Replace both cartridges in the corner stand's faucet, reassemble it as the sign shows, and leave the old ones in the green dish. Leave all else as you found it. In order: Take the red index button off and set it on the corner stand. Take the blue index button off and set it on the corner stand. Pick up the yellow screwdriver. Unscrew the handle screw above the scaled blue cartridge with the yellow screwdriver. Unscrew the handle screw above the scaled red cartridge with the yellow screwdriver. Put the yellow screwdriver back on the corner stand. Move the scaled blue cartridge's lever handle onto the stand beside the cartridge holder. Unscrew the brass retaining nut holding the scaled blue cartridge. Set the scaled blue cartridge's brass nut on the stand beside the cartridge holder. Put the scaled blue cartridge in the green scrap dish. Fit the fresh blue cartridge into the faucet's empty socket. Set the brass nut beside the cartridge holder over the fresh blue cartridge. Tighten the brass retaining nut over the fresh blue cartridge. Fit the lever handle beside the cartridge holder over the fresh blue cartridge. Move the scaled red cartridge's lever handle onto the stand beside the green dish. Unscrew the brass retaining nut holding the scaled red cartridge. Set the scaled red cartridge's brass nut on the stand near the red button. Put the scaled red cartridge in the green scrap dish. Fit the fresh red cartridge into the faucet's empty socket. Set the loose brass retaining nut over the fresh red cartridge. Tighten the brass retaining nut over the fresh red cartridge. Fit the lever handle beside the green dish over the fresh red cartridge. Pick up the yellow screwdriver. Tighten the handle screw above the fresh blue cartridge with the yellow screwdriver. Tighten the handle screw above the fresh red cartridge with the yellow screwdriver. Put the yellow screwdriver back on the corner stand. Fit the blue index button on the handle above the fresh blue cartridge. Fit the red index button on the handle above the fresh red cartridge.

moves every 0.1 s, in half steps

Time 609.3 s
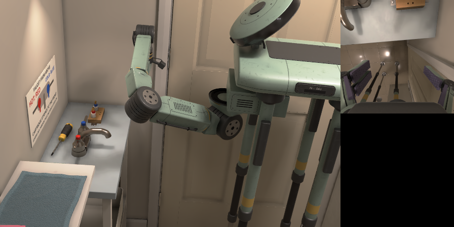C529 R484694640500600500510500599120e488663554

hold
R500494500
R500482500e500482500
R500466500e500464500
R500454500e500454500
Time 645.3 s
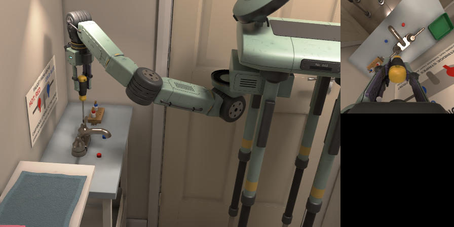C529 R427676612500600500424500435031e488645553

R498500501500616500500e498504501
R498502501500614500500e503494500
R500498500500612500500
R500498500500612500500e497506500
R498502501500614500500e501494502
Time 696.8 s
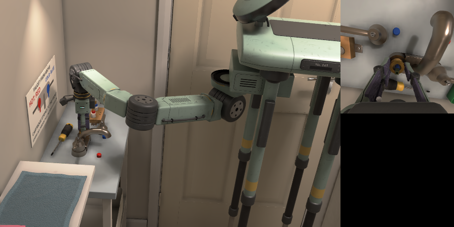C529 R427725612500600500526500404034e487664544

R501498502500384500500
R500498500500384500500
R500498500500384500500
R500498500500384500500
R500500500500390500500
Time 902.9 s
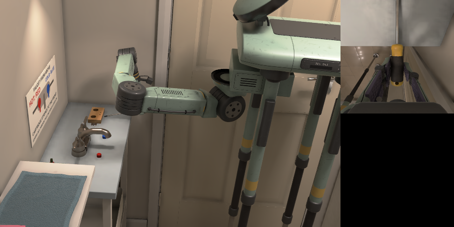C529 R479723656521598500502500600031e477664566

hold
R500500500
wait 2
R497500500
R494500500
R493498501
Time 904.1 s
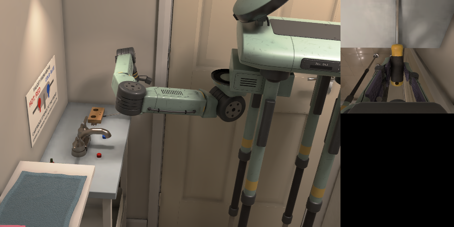C529 R478723656521598500502500600031e477664567

hold
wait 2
R500500500500500500507
hold
hold
R497492500500500503500
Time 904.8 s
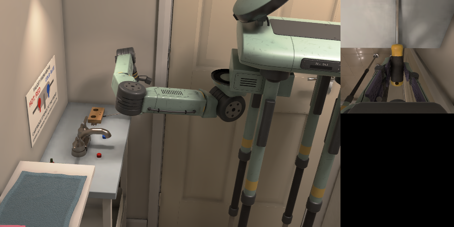C529 R478723656521598500502500600031e477664567

R493480501
R487468500501500504500
R482460500501498507500
R473452499499498508500
R466450500499500508500
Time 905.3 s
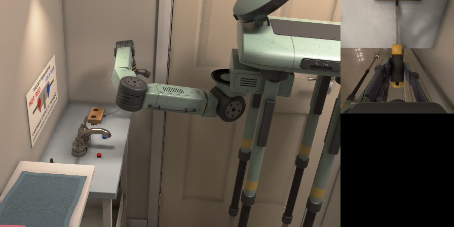C529 R474714656517599500501500600031e477659567

R462452501499500508500
R457454499499500508500
R450456500501500510500
R448462500499500511500
R443468501499500511500
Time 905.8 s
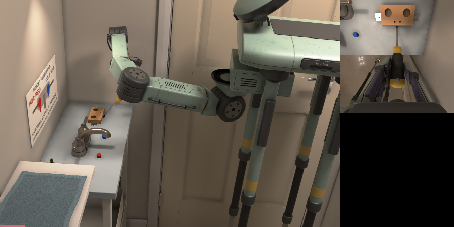C529 R463701656511599500502500600031e478652570

R440474501501500510500
R442482500499500508500
R442486500499498508500
R445492500501498510500
R448498500499500508500
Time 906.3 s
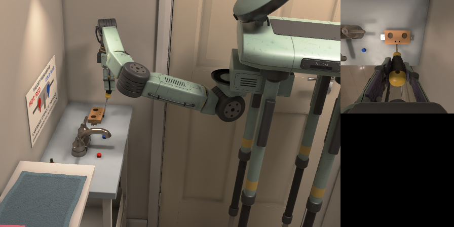C529 R447695656504600500501500600031e478650574

R460502500498500507500
R472502501500500506500
R482502500
hold
hold
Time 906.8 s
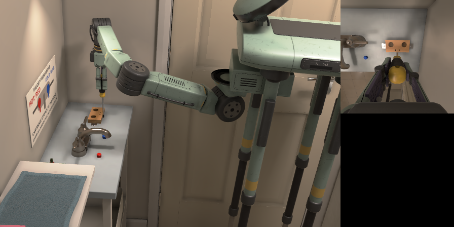C529 R440695657500600500502500600031e477650576

R500502500501500502490
hold
hold
hold
hold
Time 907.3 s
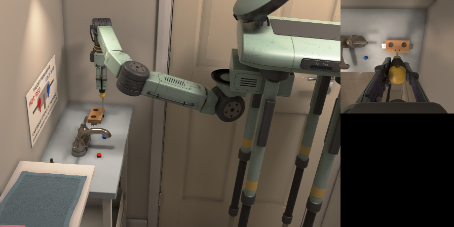C529 R440695656500600500502500600031e477650576

R500502500500500500500
hold
hold
R500478500
R500452500
R501426502
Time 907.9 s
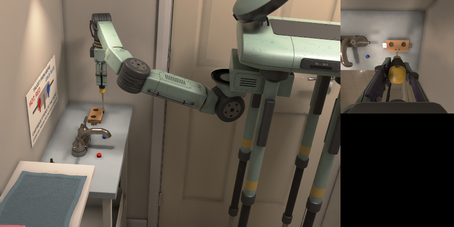C529 R440688656500600500502500600031e478647576

R500410500
R499412496500492500500
R498422491500478500500
R494452484500444500500
R492480475498408501500
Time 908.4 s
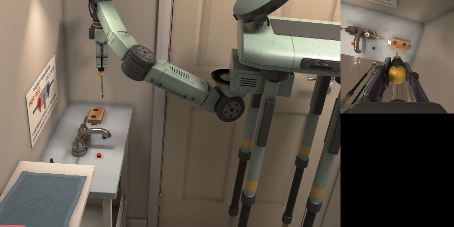C529 R440669654500600500471500596031e482637580

R490496469500392500500
R491500468500392500500
R491500468500392500500e512490477
R491500468500394500500e509494477
R490500467500392500500e505502478
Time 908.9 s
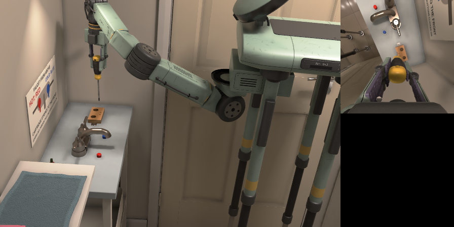C529 R437669645500600500403500525031e485633574

R490500467500392500500e503504479
R491500468500390500500e510494481
R491498468500390500500e507498481
R491498468498394501500e506500482
R490500467500390500500e504504480
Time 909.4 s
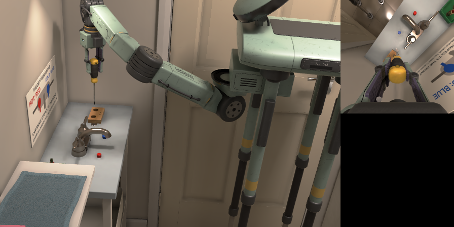C529 R434669636500600500429500429031e487633568

R491500468500390500500e504504480
R490500467500392500500
R490500469500392500500e507500484
R490498469500394500500e507502484
R490500467500392500500e510496484
